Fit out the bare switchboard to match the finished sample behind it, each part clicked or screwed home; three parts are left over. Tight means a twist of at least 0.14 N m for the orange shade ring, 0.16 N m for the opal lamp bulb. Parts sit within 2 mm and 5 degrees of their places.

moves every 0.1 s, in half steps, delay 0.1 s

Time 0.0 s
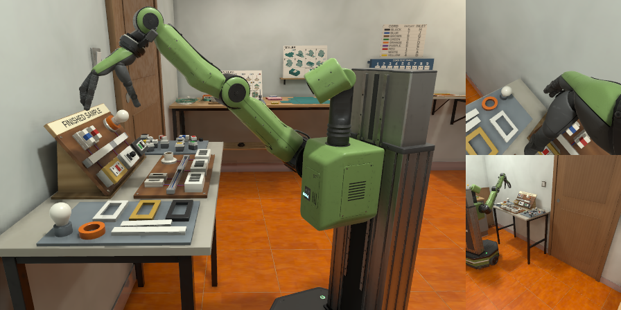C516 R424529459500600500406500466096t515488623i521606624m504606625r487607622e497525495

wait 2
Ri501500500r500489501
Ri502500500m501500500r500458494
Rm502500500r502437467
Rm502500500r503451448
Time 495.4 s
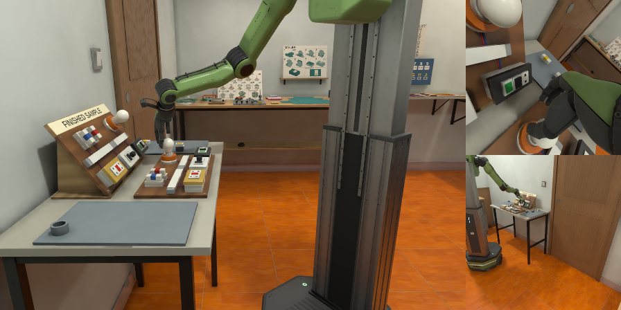C516 R430579562501600496466504594047t524517624i524580625m506579625r490540566e505507563

R509500523t490502500
R514500520504500499500t489498500
R518500519504500499500t487495501
R525502515t486493500
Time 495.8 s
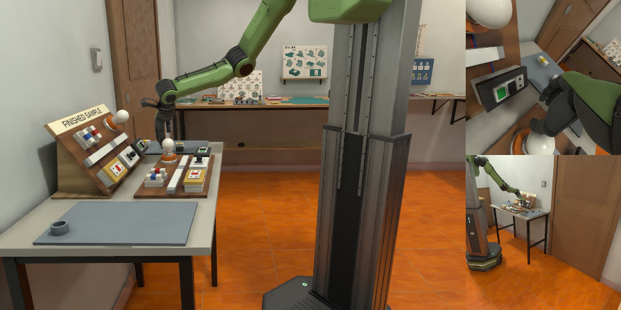C516 R429579566501600499466502594040t522525623i524580625m506579625r490540566e506506565

R530504511503498501500t486491500
R533506506t486488500
R536508502t487484500
R533508495t490480500
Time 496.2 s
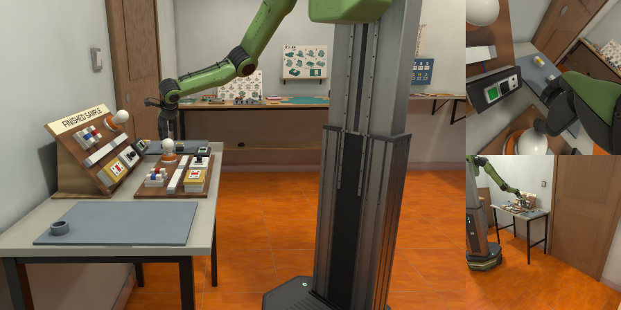C516 R432578568499600500467500594036t515528623i524580625m506579625r490540566e508506567

R527506489t497477501
R514500488500498500500t502481500
R508498487499500498500t506487501
R505498487t510493501
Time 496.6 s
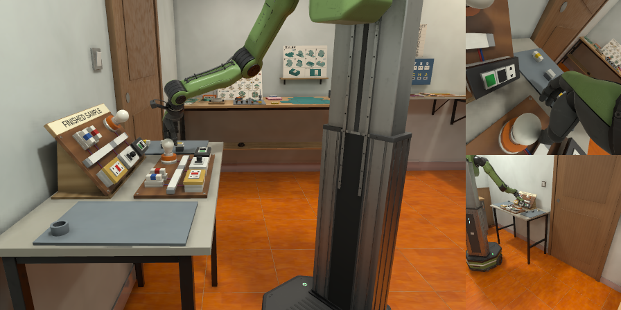C516 R437580566501600500466501594054t502510623i524580625m506579625r490540566e511507569

R500500486497500499500t511499501
R494502485497500499500t509503501
R490502485497500499500t508505501
R487502487497500499500t507508501
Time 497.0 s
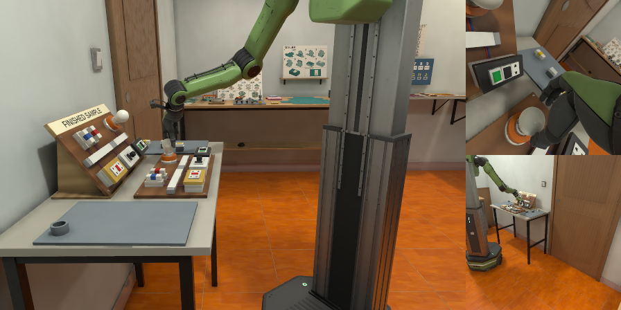C516 R437580562501600498466502594062t512503624i524580625m506579625r490540566e511508567

R482502491t507509501
R481502496t506511500
R479500502t504512500
R480500509500502500500t502513500
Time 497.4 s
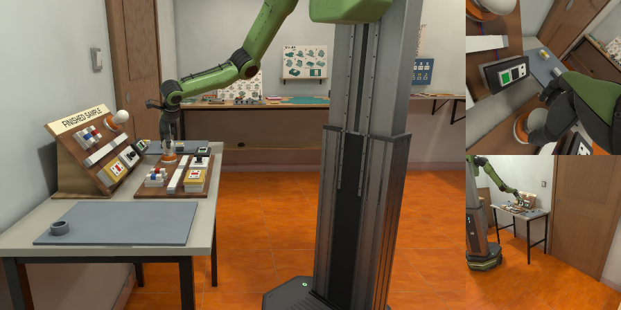C516 R434580560502600496465504594059t517505624i524580625m506579625r490540566e509508564

R483500514t500514500
R486502519t498515499
R493502524503500501500t496514499
R500500524t494512499
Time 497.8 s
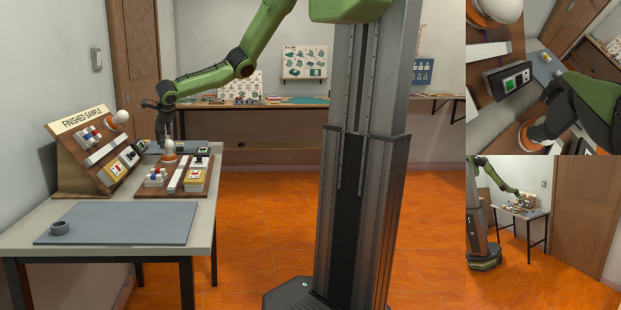C516 R430580561501600496466505594053t522511625i524580625m506579625r490540566e505507562

R505500525504498499500t492509499
R511500524504498499500t490504499
R516500520504500499500t488500499
R521502517504500499500t487496500
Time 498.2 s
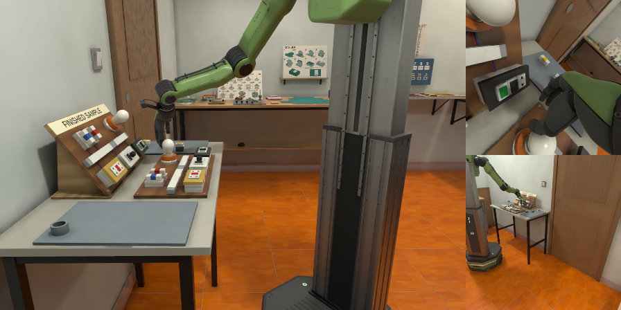C516 R429580565500600498466502594040t522524624i524580625m506579625r490540566e505506564

R526504514t488493500
R531506510t488490500
R532506505502496499500t488486500
R532508497502488499500t489483501
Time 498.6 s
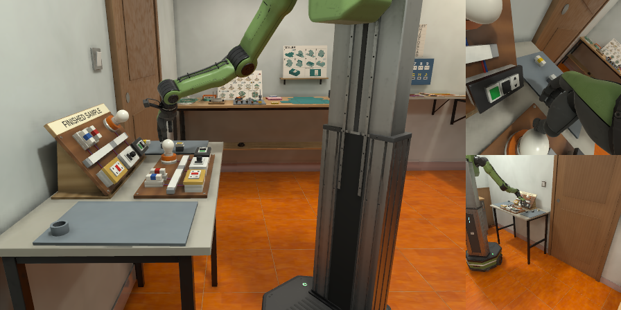C516 R431579568500600499467501594036t517528623i524580625m506579625r490540566e507506566

R528508491502476499500t492478501
R519504485502462499500t498475502
R505498482500454500500t503480501
R506498477500450500500t507487500
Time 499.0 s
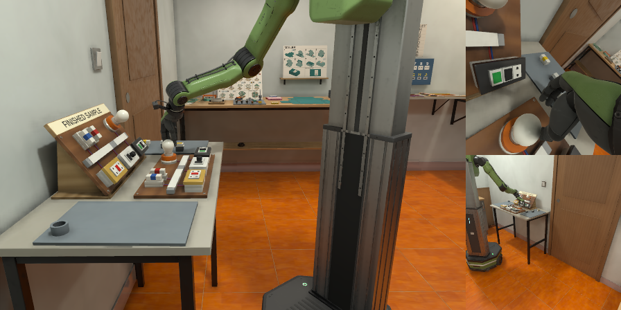C516 R436581566501600499452501588050t503514623i524580625m506579625r490540566e513507571

R514500474500450500500t509495500
R510500472500456500500t508506501
R501500470500464500500t505510501
R497502475500480500500t503510501
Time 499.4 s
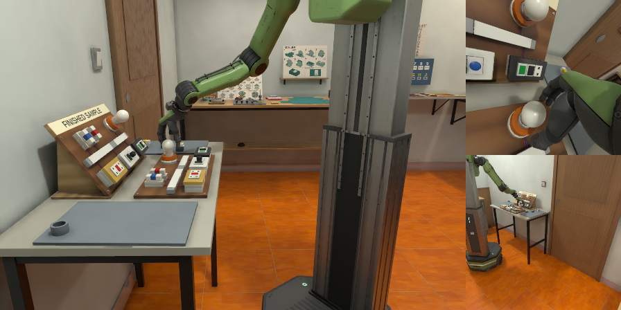C516 R437580560501600500424501565060t512504624i524580625m506579625r490540566e518506576

R495502486498494501500
hold
R500500500500500500500
R502500499
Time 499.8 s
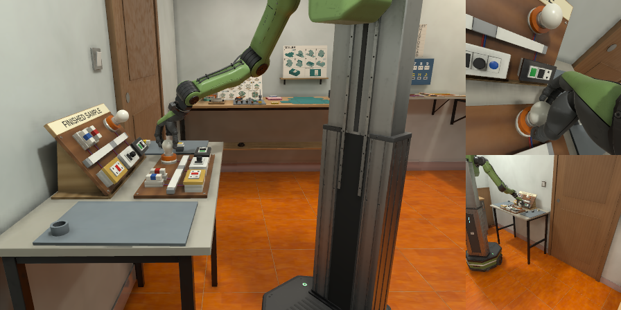C516 R436581556501600500418501557051t515513625i524580625m506579625r490540566e519506576

hold
hold
hold
R498500501
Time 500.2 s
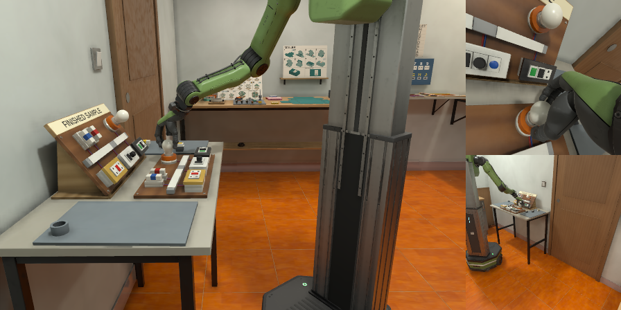C516 R437581556501600500418501557051t515514625i524580625m506579625r490540566e519507576

hold
hold
R499500498
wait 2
Rt500504500i500495500m500495500
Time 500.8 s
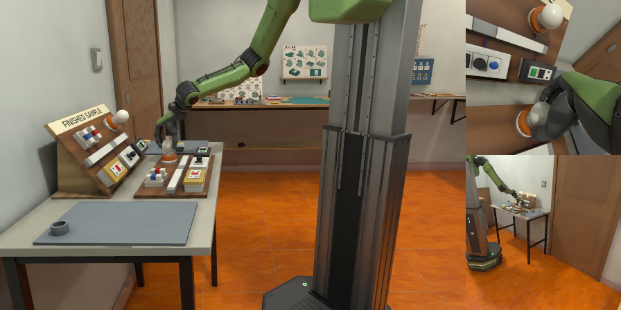C516 R436581556501600500418501557051t515514625i524580625m506579625r490540566e518507575

hold
Rt500504500i500495500m500495500
Rt500504500i500495500m500495500
Rt500499500m500495500
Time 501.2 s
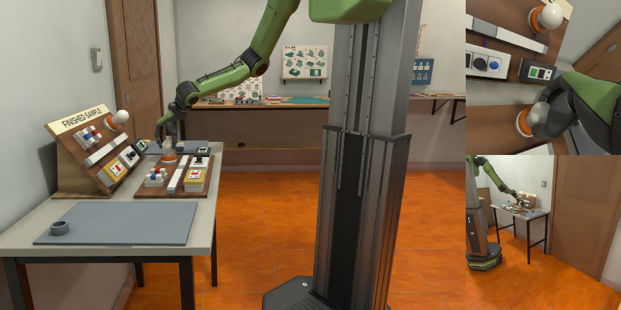C516 R436581556501600500418501557042t515517625i524574625m506574625r490540566e518507575

Rt500499500i500496501m500500499
Rt501515497i499495499m500493498r500500499
Rt502530492i498488497m499486495r500500497
Rt504540486i498482494m499481493
Rt502531491i498486496m499484495r500500497
R501496502499512498500t502526493i498488497m500487496r500500497
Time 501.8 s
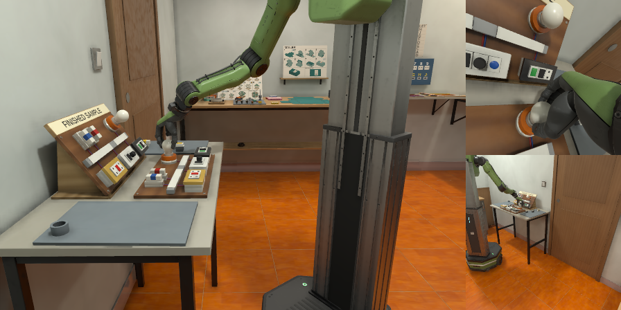C516 R436581556501600500418501557036t515520624i524571625m506572625r490540563e519507575

R499496503496536498500
R499498503495560496500t502531491i498487497m500486495r500500497
R499498503495578496500t502535488i498485496m500484494
R499498503498590497500t502538486i498483495m500482493r500501497
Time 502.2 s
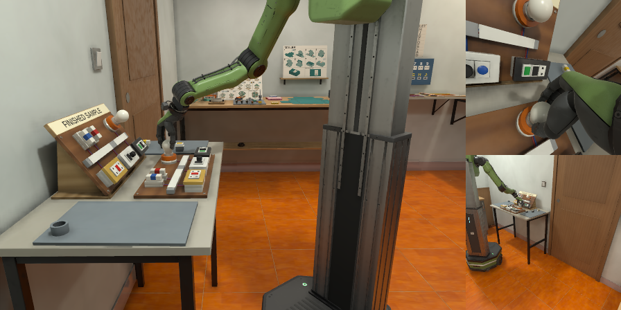C516 R436581557502600497434504575036t516519624i524571625m506571625r490541560e516508571

R501498502501594497500
R503498501503594498500t503539486r500501498
R502498499508592497500i498485496r500501498
R502496499509580499500
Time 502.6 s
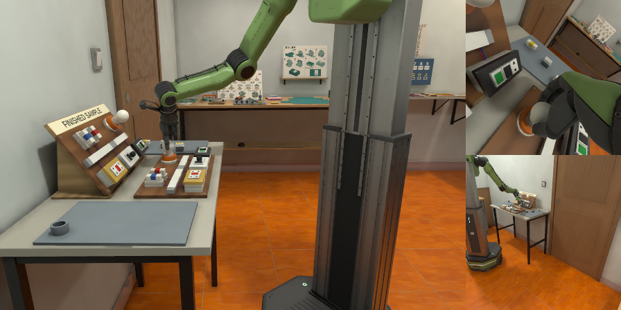C516 R436581557501600495497505600036t515519624i524570625m507571625r490542557e504508556

R502496496509562499500
R503496498506542498500
R504496499503526498500
R504496499502516499500t509537487i497484495m498480492r500501500
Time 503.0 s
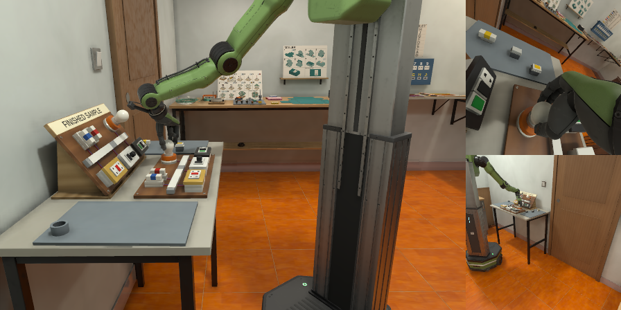C516 R436581557500600500544499590035t511521624i525570625m507572625r490542556e492502544

hold
Rt511537487
hold
hold
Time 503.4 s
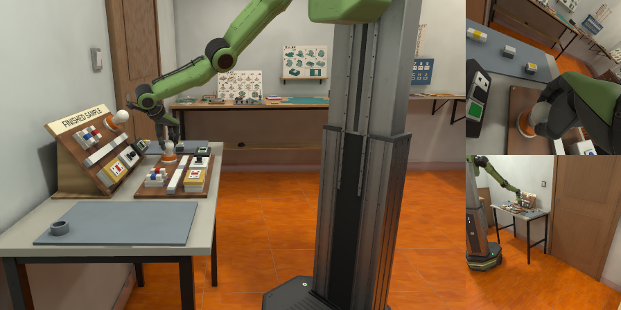C516 R436581557501600501550499587035t511521624i525570625m506572625r490543556e489500541

Rt505520496i498492498m500490497
R504496499500496500500t499500500i500499500m500499500
R504496499500490500500t499499500i500501500m500501500
R503496501498482501500t499498500i500502500m500503500
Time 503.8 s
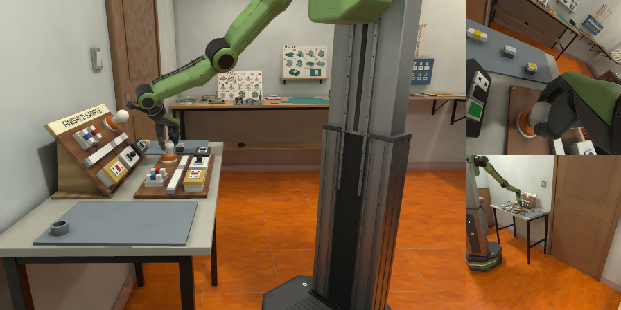C516 R436581557501600501549499587037t512519624i525571625m507573626r490543556e490501542

R502498499496466501500t499498500i500504500m500504500
R501498502493448500500t500494500i499508500m500507500r500499502
R499500503491430501500t502495500m500504500r500499505
R498500501491418501500t503498500i499504500r500499505
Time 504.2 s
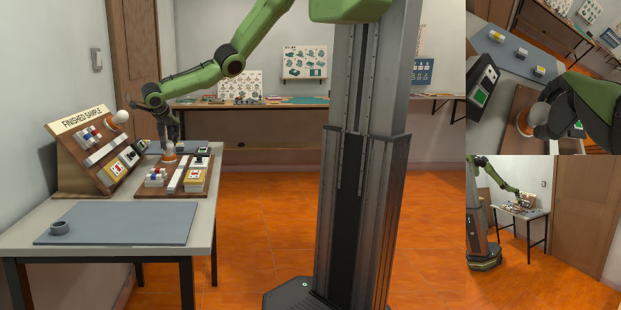C516 R437581557501600498526502597046t511515624i525576625m507578626r490543556e497506549

R500500500494412502500t503501500r500499505
R499502498497410502500r500499505
R498502497501410502500r500499504
R499500496505412504500r500499503
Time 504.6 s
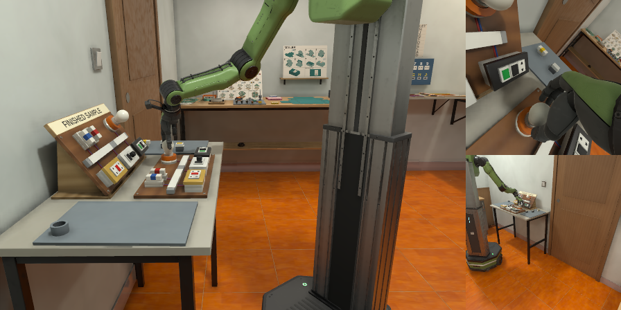C516 R436581557502600495462506592051t514513624i524580625m507580626r490541563e511509564

R499500496507412507500
R501502497508410509500
R502502496509410513500
R504500495510418515500
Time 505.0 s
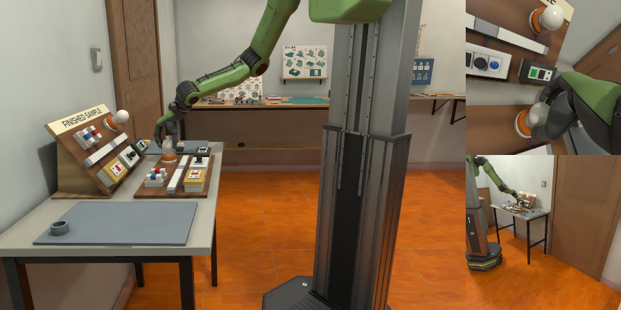C516 R436581557500600502412499548051t515514624i524580625m507580626r490540566e519506577

R503500498507450510500
R500500500501482504500
hold
hold
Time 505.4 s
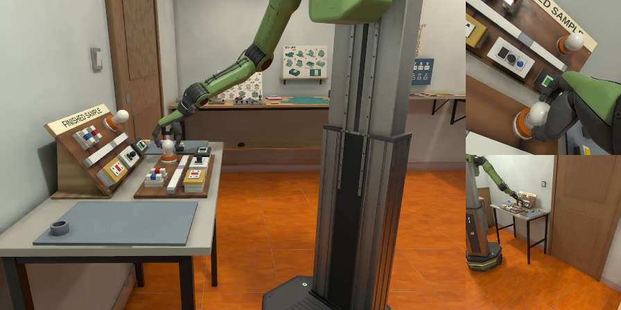C516 R436580556491600505401491510051t515514624i524580625m507580626r490540566e523502585

Rt500504500i499496500m500495500
Rt500505500i499495500m500494500
Rt500505500i500495500m500494500
Rt501500500i500495500m500494500
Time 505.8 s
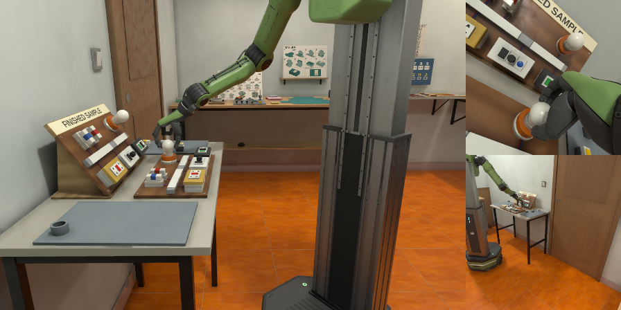C516 R436581556491600505401491510045t515516624i524576625m507575626r490540566e523502585

Rt500499500i500495500m500494500
Ri500495500m500499500
Rt500508499i500497499m500496498
Rt502524495i499491498m499489496r500500498
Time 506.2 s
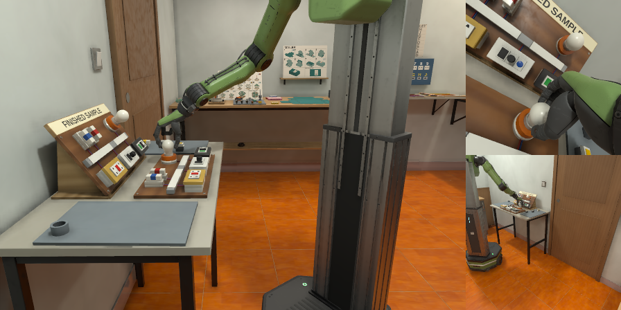C516 R436581556491600505401491510041t515515625i524571626m507572626r490540566e523502585

Rt503536490i498485496m499483494r500500497
R502500499t502528493i498487497m499486495r500500497
R502500499499504498500t502529492i498486496m500485495r500500497
R500500500497524495500r500500497
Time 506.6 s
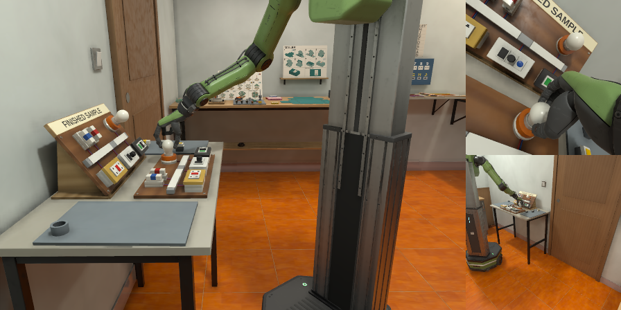C516 R436581556491600504401491511037t515519624i524571625m506570625r490540563e523502585

R498500501493548490500t503531491i499485496r500500497
R499500503491574487500t505535489i498484496m499483494r500501497
R501500504490594485500t509539487i497484496m499481493r500501497
R501500504489604488500t510541485i497484495m499480492
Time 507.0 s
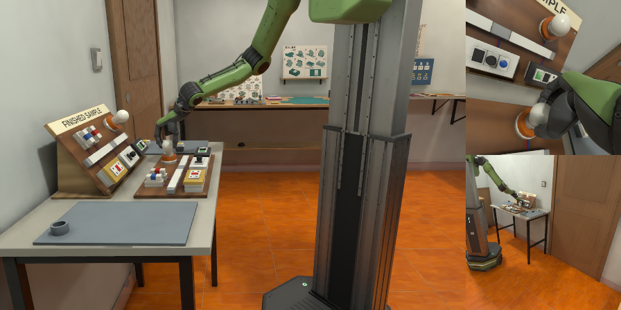C516 R436581557499600500414499550036t509518624i525569625m507570625r490541559e520505579

R499496498493604493500t513540486i497483495r500501498
R498492497495604496500t516538486i497482494m498484493
R494492495500606500500
R487490492506604501500t513532489i497483495r500501499
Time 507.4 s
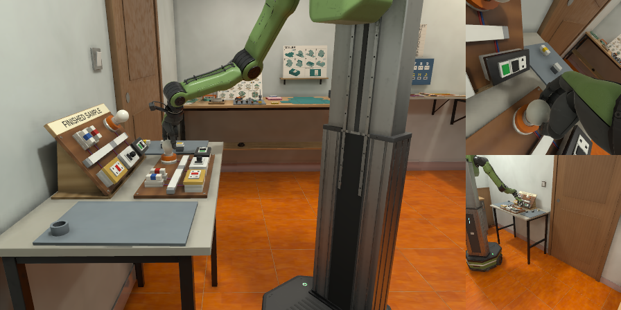C516 R439582558503600494474506596022t504527622i525567625m506561622r490542556e511509564

R482488491510600500500
R478488493510578500500t516531488i497479493m500487495
R479488495507554500500
R481488496504534502500t520525490i496479493m500484494
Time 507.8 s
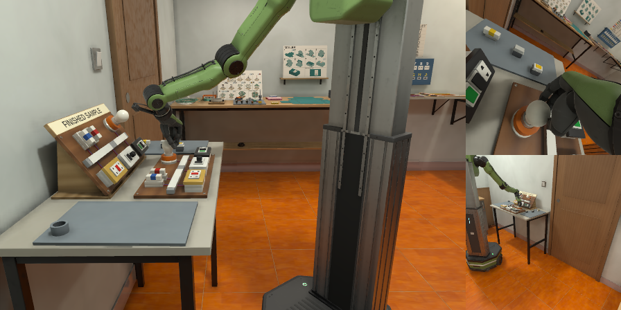C516 R439582557502600500537499593006t497540618i525564625m506558622r490543556e496505547

R481488496502522503500
hold
Rt515512496i497481493
R476490493498500504500
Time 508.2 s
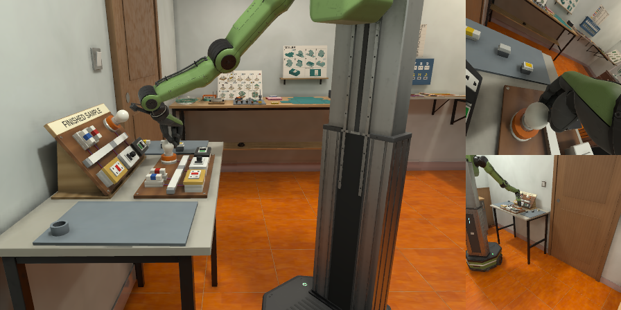C516 R440582558503600502550497586000t503553613i523561625m508557624r490543556e490501542

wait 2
Rt511507498
Rt511496503i498490495m498493495r500499502
Rt508477509i499506500m499508500r500499505
Rt506464510i500516500m498518501r500498509
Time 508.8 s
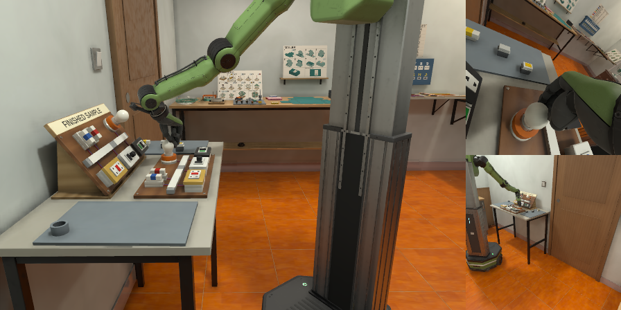C516 R440582557503600502551497586000t503554614i524562625m508558624r490543556e490501541

Rt512459510i501517500m499521501r500498508
Rt518456508i500513500m499516501
Rt524460505i499504500m500507500
Rt512485500m500501500
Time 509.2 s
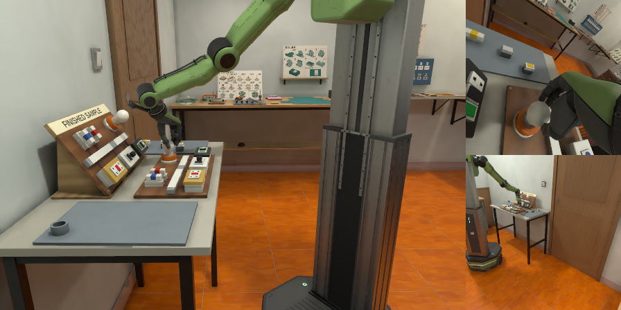C516 R437580556500600501550499587048t508517623i524580625m506579625r490540565e489500541

Rt500504500i500499500
R507496500500494500500t496511501
R503498498498486501500t496510501
R498502501496472501500
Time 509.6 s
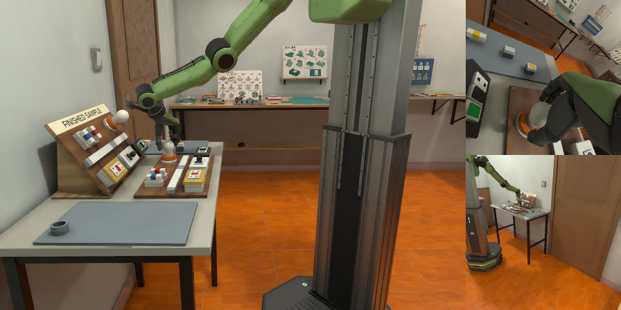C516 R437581557501600501549498587057t517508624i524580625m506580625r490540566e489501542

R497502502494456502500t499502500
R499500503491436501500
R501498502491424501500
R500498500494430502500
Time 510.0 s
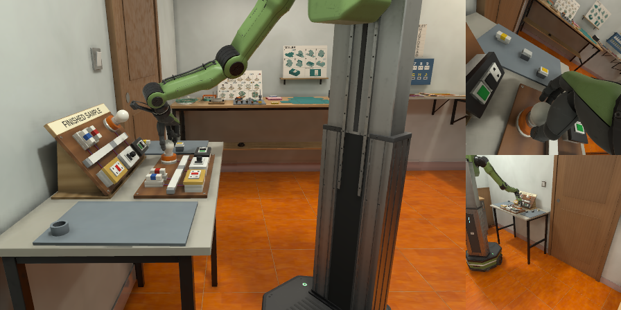C516 R436581557501600497518503598052t515513625i524580625m506580625r490540566e499507551

R499502498496444501500
R498502497498468501500
hold
hold
